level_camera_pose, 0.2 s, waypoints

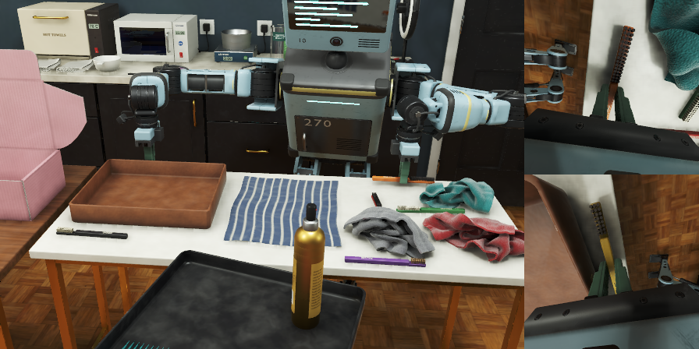R -339 646 1449, 0 100 -2, 8 2 100, 12. L 418 651 1362, 0 100 0, -10 0 -100, 12. Base. Camera 1477, 0 43 90, 100 -1 0
R415662612500600498508502600012 L604663591500600500490500400012 B500500500

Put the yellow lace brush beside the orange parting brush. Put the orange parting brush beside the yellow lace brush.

R416655612500600498508502600009 L604656590500600500490500400009
